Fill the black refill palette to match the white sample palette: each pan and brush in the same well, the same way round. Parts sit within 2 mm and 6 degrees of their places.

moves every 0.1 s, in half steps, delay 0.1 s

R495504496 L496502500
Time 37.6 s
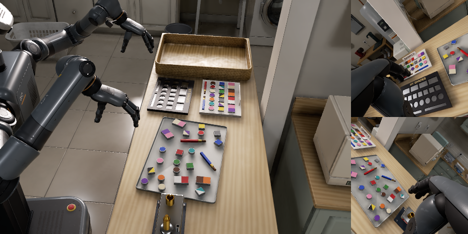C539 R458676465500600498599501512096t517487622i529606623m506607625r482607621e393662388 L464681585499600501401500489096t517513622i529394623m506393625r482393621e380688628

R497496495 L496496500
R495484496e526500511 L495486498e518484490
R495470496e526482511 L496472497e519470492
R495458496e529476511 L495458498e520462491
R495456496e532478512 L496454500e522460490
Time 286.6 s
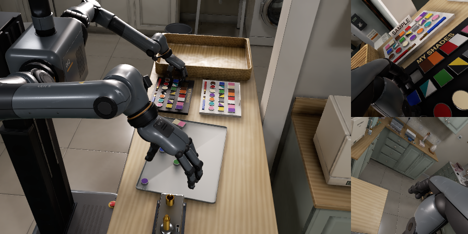C539 R504645389500600500592500460096t517487622i529606623m506607625r482607621e394611399 L507751635498600501402498517033t517479624i526428624m506430625r487459558e405662643

L500488500i500501500
L500478500m500498500r500500503
L500484500i500500501r500501505
Li500499500m500499500r500501506
Lr500500505
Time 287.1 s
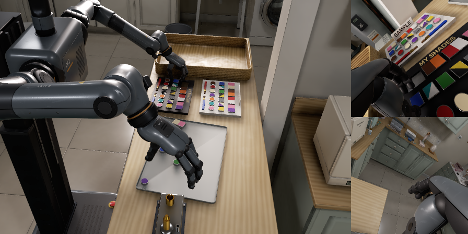C539 R504645389500600500592500460096t517487622i529606623m506607625r482607621e394611399 L507748635498600501402498517034t517478624i526429625m506428625r487460562e405660644

L500500500
L499496498t500501500i500499500m500499500r500500502
L499476489500504500500i500499500
L499458473500512500500r500500501
L497460433500528500500
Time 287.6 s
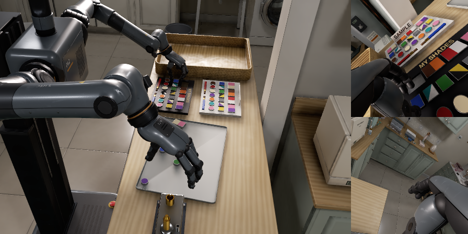C539 R504645390500600500592500460096t517487622i529606623m506607625r482607621e394611399 L507744634498600501402498520035t517479624i526428624m506427625r487460566e404658644

L493472392498542501500
L490486373498550501500
L488496370496552502500
L488500370496552502500
L488500370496554502500
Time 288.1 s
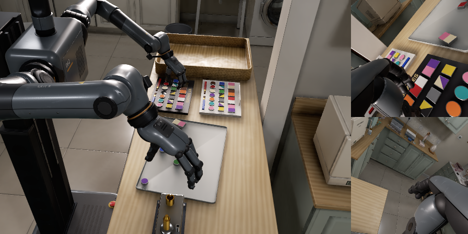C539 R504645389500600500592500460096t517487622i529606623m506607625r482607621e394611399 L505739604498600501418498558035t517479624i526427624m506427625r487460567e409652644

L485500369498554501500
L483500370497552499500
L483500370496552500500
L482500371496552502500
L480500372496552502500
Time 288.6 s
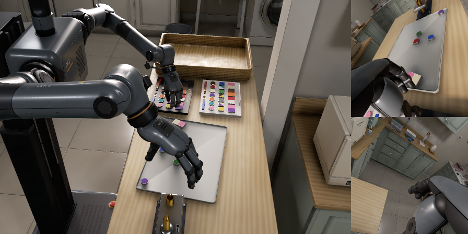C539 R504645389500600500592500460096t517487622i529606623m506607625r482607621e394611399 L500740568497600500457499590035t517479624i526427624m506427625r487460567e421668641

L480500372496552500500
L479498370497552499500
L477498371497552499500
L474498373496552500500
L474500373496552500500
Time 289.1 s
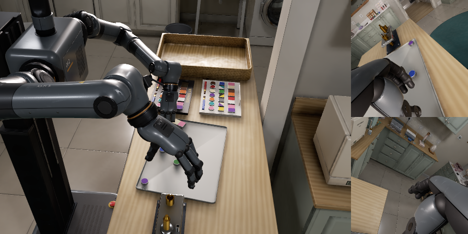C539 R504645389500600500592500460096t517487622i529606623m506607625r482607621e394611399 L494740532497600499506501600035t517479624i526427624m506427625r487460567e441684627

L474500373497552499500
L471498372497550499500
L469498373497550499500
L468498374496552500500
L466498375496552500500
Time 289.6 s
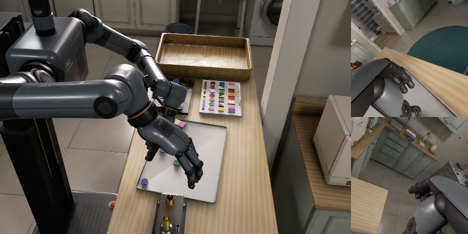C539 R504645389500600500592500460096t517487622i529606623m506607625r482607621e394611399 L486740498496600498553503585035t517479624i526427624m506427625r487460567e462691599

L467500377497550499500
L470504391497544499500
L473508412497536499500
L484518450497520499500
L495522482497506499500
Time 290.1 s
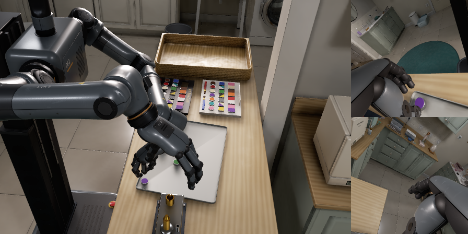C539 R504645389500600500592500460096t517487622i529606623m506607625r482607621e394611399 L478741469495600498583505556035t517479624i526427624m506427625r487460567e471688564

L500516500
L499506503499500498500
L500500500
hold
hold
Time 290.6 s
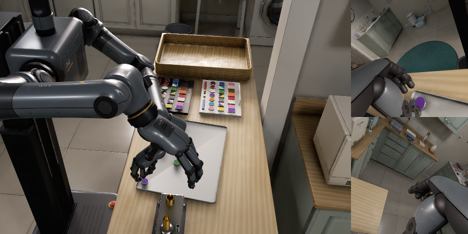C539 R504645389500600500592500460096t517487622i529606623m506607625r482607621e394611399 L478744468496600498583505555035t517479624i526427624m506427625r487460567e470689561

hold
L501512502504500491500
L500524500509500484500
L499530498508500486500
L499528498
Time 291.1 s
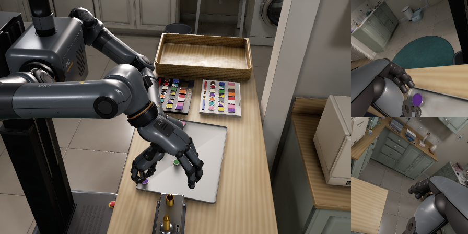C539 R504645390500600500592500460096t517487622i529606623m506607625r482607621e394611399 L478747468503600502583496555035t517479624i526427624m506427625r487460567e470689560

L500520500
L502510504
L508502507
L513500511
L515500510
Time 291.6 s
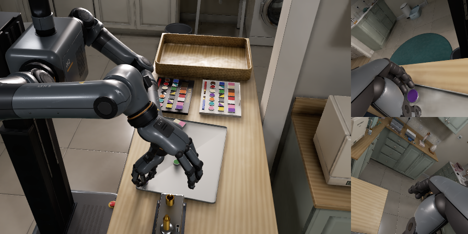C539 R504645389500600500592500460096t517487622i529606623m506607625r482607621e394611399 L480751469505600503583495555035t517479624i526427624m506427625r487460567e469689559

L512500509
L506496503
L500490500
L496478497
L495470498500496500500
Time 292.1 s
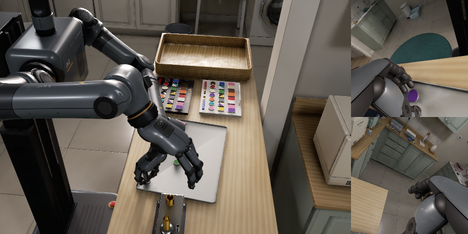C539 R504645389500600500592500460096t517487622i529606623m506607625r482607621e394611399 L481750470505600503583495555035t517479624i526427624m506427625r487460567e470689560

L496478497498474501500
L499490498495450503500
L498496501495440503500
L499496503495438503500
L498496501494438501500
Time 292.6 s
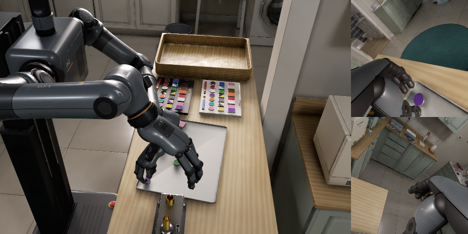C539 R504645389500600500592500460096t517487622i529606623m506607625r482607621e394611399 L481745469502600501558498582035t517479624i526427624m506427625r487460567e468692569

L497496499494438501500
L497498499495438503500
L497498499495438503500
L497496499494440501500
L496498502494444501500
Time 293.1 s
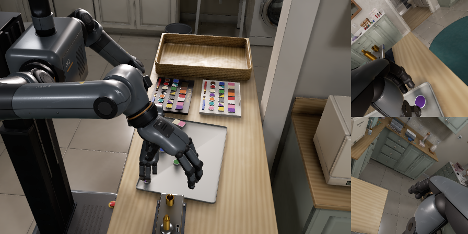C539 R504645389500600500592500460096t517487622i529606623m506607625r482607621e394611399 L480744469501600497502503600035t517479624i526427624m506427625r487460567e458702579

L497500499496464500500
L499500498
hold
hold
hold
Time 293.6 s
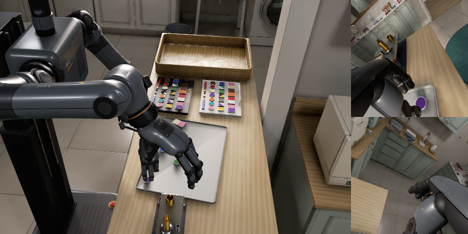C539 R504645389500600500592500460096t517487622i529606623m506607625r482607621e394611399 L480744469502600494481506598035t517479624i526427624m506427625r487460567e451707581

hold
L498522501503500501500
L498542501t500498500i500502500m500502500
L497544499t500496499i500501500m500502499r500500499
L500532500t500498500i500501500m500503500r500500501
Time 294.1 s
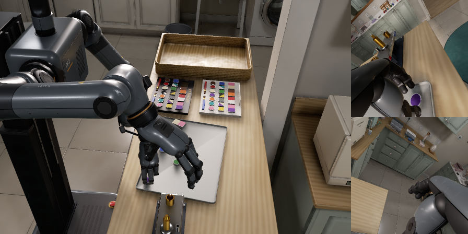C539 R504645389500600500592500460096t517487622i529606623m506607625r482607621e394611399 L479750469501600495481505598034t517478624i526428624m506428625r487460567e450708580

L500520500t500496500i500504500m500505500r500500501
hold
L498504501t500496500i500504500m500505500
Lt500496500i500504500m500505500r500500499
Lt501496500i500504500m500505500
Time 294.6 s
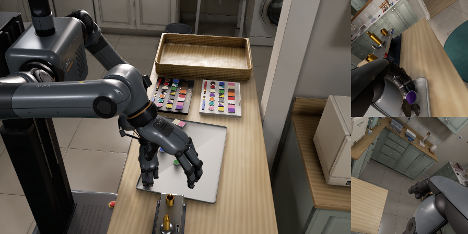C539 R504645390500600500592500460096t517487622i529606623m506607625r482607621e394611399 L479753469501600495481505598025t516475624i525433624m506434625r487460567e449709580

Lt501495500i500504500m500503500
Lt501500500i500504500m500500499
Lt501497499i500501500m500502499
L500504500t501493498i500502499m500504498r500500498
L501490502t501492498r500500497
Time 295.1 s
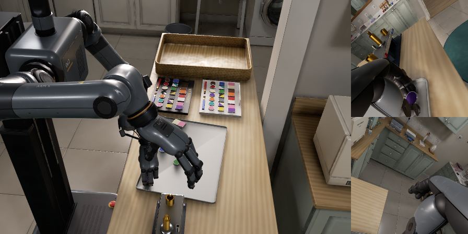C539 R504645389500600500592500460096t517487622i529606623m506607625r482607621e394611399 L479753469501600495481505598023t516475624i525436625m506436625r487460566e449709580

L502474504m500504499r500500497
L511452517500496500500r500500497
L525440537501490502500r500500497
L541450566501482502500r500500497
L554470594501476502500
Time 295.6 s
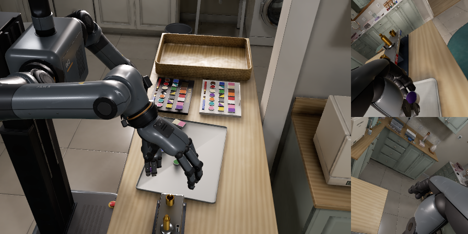C539 R504645389500600500592500460096t517487622i529606623m506607625r482607621e394611399 L483742474501600496476504597021t517474623i525435624m506437625r487460561e450707583

L557486608501474502500r500499498
L553496613499472503500
L547500615499470503500
L543500616501470502500t500493499r500499499
L537500617503470501500
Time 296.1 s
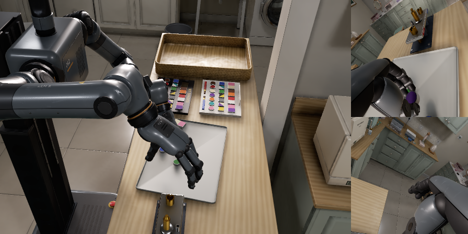C539 R504645389500600500592500460096t517487622i529606623m506607625r482607621e394611399 L498740505500600495451504587021t517474623i525435624m506437625r487459559e443704603

L531500620502470504500
L523500622502470504500
L517500623503470501500
L512500621503470501500
L506500622502470504500
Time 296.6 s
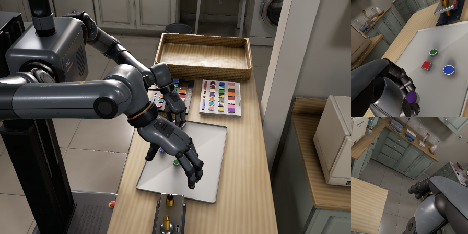C539 R504645389500600500592500460096t517487622i529606623m506607625r482607621e394611399 L505739538499600496428502569021t516474623i525435624m506437625r487458558e429698621

L499500624502468504500
L492500623501470502500
L485500622503470501500
L478498622503470501500
L472498620501470502500
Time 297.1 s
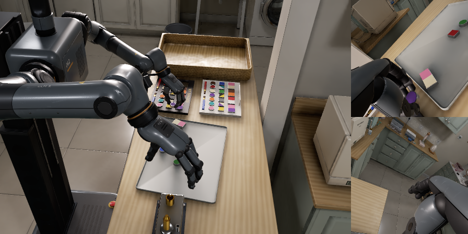C539 R504645389500600500592500460096t517487622i529606623m506607625r482607621e394611399 L503739572498600497411500546021t516474623i525435624m506437625r487458558e410686634

L468502620502472504500
L464504618504472503500
L461510612504472503500
L462526594504476503500
L469538569501484502500
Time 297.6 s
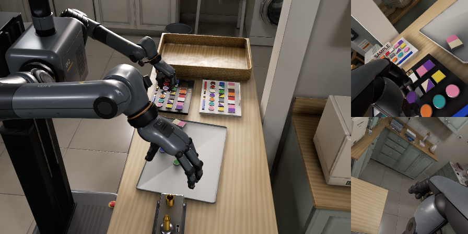C539 R504645389500600500592500460096t517487622i529606623m506607625r482607621e394611399 L493741603497600497402498521021t516474623i525435624m506437625r487458558e389673638

L483538536500492500500
L495532512
L501518502
hold
hold
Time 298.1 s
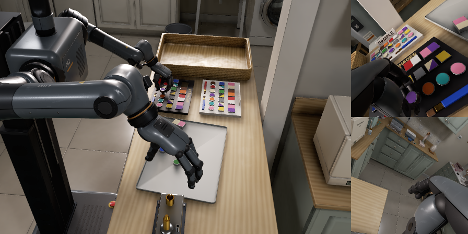C539 R504645389500600500592500460096t517487622i529606623m506607625r482607621e394611399 L491748610497600497401498515021t516474623i525435624m506437625r487458558e384675636

hold
L501506497502500499500
L504512495
L505510497
L505506502
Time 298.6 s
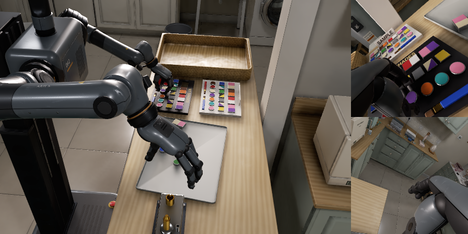C539 R504645389500600500592500460096t517487622i529606623m506607625r482607621e394611399 L491750610498600498401498515021t516474623i525435624m506437625r487458558e384677635

L504506503
L503504501t500495499m500503499
L502502499504500500500t500498500i500501500m500501500
L499502498506500499500t500501500i500499500m500499500
L499502498504500500500t500501500i500498500m500498500
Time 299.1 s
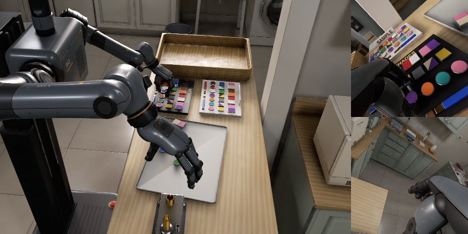C539 R504645389500600500592500460096t517487622i529606623m506607625r482607621e394611399 L492751610498600500401498515022t516475624i525435624m506437625r487458558e385678635

Lt500502500i500497500m500497500
Lt500502500i500497500m500497500
Lt500504500i501494500m500493500r500500501
Lt501502500i501493501m500492500r500501504
Li501493501m500492500r500501505
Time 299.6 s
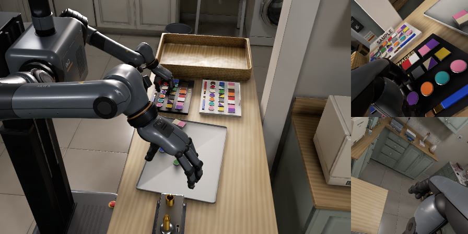C539 R504645389500600500592500460096t517487622i529606623m506607625r482607621e394611399 L492751610498600501401498515030t516478624i525432624m506431624r487458559e385679634

Li501494501m500494500r500501505
L501500502i501494501r500501504
L503490501m500496501r500501503
L502480499i500497500
L500484500i500499500m500501501r500500501
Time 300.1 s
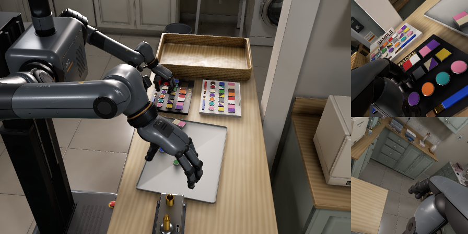C539 R504645389500600500592500460096t517487622i529606623m506607625r482607621e394611399 L492749610498600501401498515037t517479624i526425625m506425624r487460566e385678635

Li500503500m500503500
Li500504500m500504500
L500500500
L502496499t500503500i500498500m500498500
L503476494500506500500t500504500i500496500m500496500
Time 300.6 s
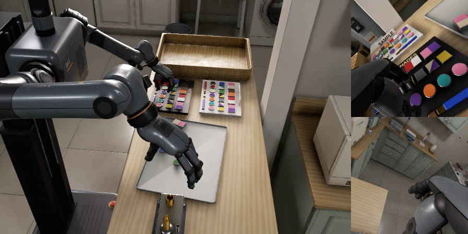C539 R504645389500600500592500460096t517487622i529606623m506607625r482607621e394611399 L492748610498600501401498515034t517479624i526428625m506428625r487460566e385677635

L505458484500514500500
L512462464498534501500
L519476444498554501500
L523488435496564502500
L523496435496566500500
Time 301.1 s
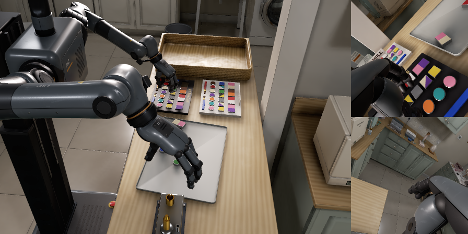C539 R503645389500600500592500460096t517487622i529606623m506607625r482607621e394611399 L494740600498600501411497545042t517482624i526424625m506424625r487460566e392666641

L524498436496564500500e582480508
L522500436496564500500e573518496
L522500436496564500500e567544489
L522500436496564500500
L523498433496566500500
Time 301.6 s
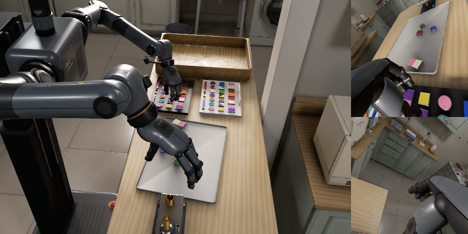C539 R504645389500600500592500460096t517487622i529606623m506607625r482607621e394611399 L501740583498600500452499588042t517482624i526424625m506424625r487460566e414664642

L523498433496566500500
L523500433497564499500
L521500434497562499500
L522500436497562499500
L522500436497562499500
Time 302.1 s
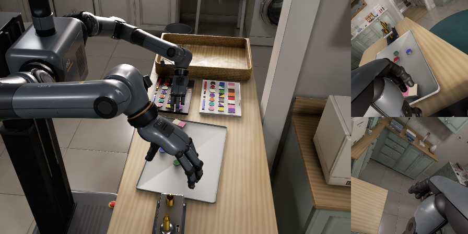C539 R504645389500600500592500460096t517487622i529606623m506607625r482607621e394611399 L506740565497600498512502599042t517482624i526424625m506424625r487460566e435679632

L519504444497556499500
L516510455497544499500
L508518473499526498500
L501524490499510498500
L500516500
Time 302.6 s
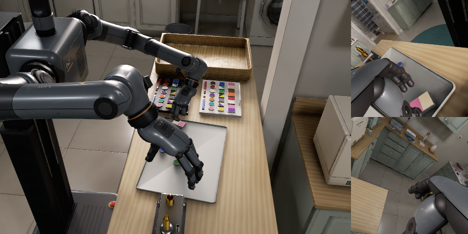C539 R504645389500600500592500460096t517487622i529606623m506607625r482607621e394611399 L511743553497600497550504586042t517482624i526424625m506424625r487460566e452684618

L500506500500500500500
L500500500
hold
L500502500
L499512498503500496500
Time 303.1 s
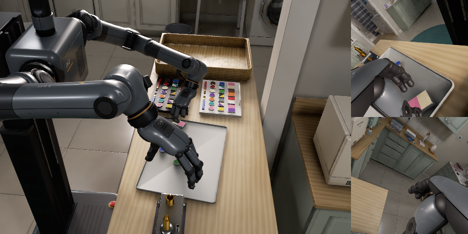C539 R504645389500600500592500460096t517487622i529606623m506607625r482607621e394611399 L511745553497600497551504586042t517482624i526424625m506424625r487460566e452685617

L500522496506502494500
L501528497506502494500
L500526500
L500518500
L498508496
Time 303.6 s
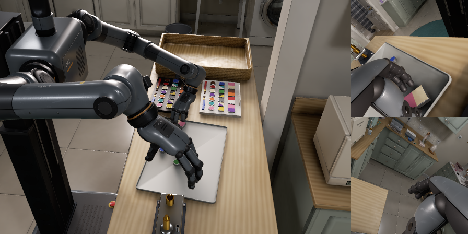C539 R504645389500600500592500460096t517487622i529606623m506607625r482607621e394611399 L511751553501600501551499586042t517482624i526424625m506424625r487460566e452687616

L495502491
L491500487
L490500485
L493500488
L496496493
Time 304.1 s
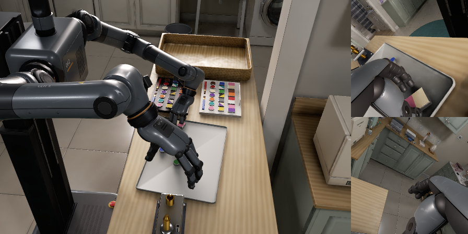C539 R504645389500600500592500460096t517487622i529606623m506607625r482607621e394611399 L509751550501600501551499586042t517483624i526424625m506424625r487460566e452688616

L500492500
L502484504
L503474505498500501500
L503470505495500503500
L500472504491500505500
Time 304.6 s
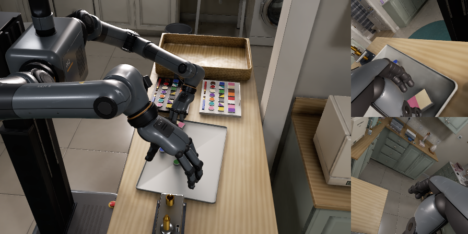C539 R504645389500600500592500460096t517487622i529606623m506607625r482607621e394611399 L509747550500600500551500586042t517483624i526424625m506424625r487460566e452687616

L499482503
hold
hold
hold
L502522504501500502500
L503542505501502502500t500498500i500501500m500501500
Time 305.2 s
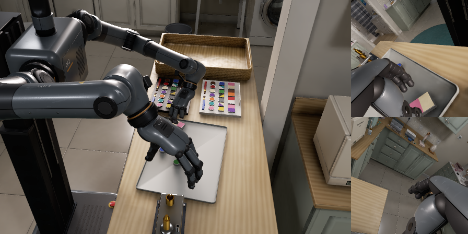C539 R504645389500600500592500460096t517487622i529606623m506607625r482607621e394611399 L509744550498600496551504586042t517483624i526424625m506424625r487460566e452686617

L503544505t500494499i500503499m500503499r500500499
L501534502t500497500i500503500m500503500r500500501
L500520500500500500500t500495500i499505500m500505500
L500508500i500504500m500505500r500500501
Lt500496500i499506500m500505500
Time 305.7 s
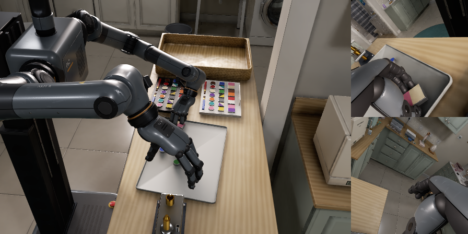C539 R504645389500600500592500460096t517487622i529606623m506607625r482607621e394611399 L510753551497600497552504585035t517479623i526427625m506427625r487460567e452689614

Lt500501500i499506500m500501500
Lt500498500i500501500m500501500
L500504500t500494499i500501499m500502499r500500498
Lt500493499i500501499m500503499r500500497
Lt500492499i500503499m500504499r500500497
L500500500r500500497
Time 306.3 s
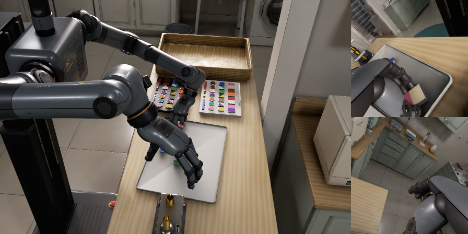C539 R504645389500600500592500460096t517487622i529606623m506607625r482607621e394611399 L510753551498600497552504585031t517478624i526430625m506430625r487460565e452689614

L500488500r500500497
L501470502498498501500r500500497
L501448515498488501500r500500497e492476527
L501436536501476502500
L504450562501458502500
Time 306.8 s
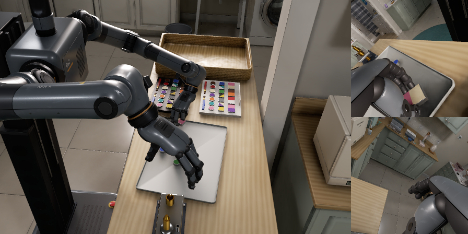C539 R504645389500600500592500460096t517487622i529606623m506607625r482607621e394611399 L510747552497600496549504587030t517477624i526430625m506430625r487460561e451686617

L508474582502444504500r500499498
L511490590502438504500
L511498590502436504500
L508502589502436504500
L508500589501436502500
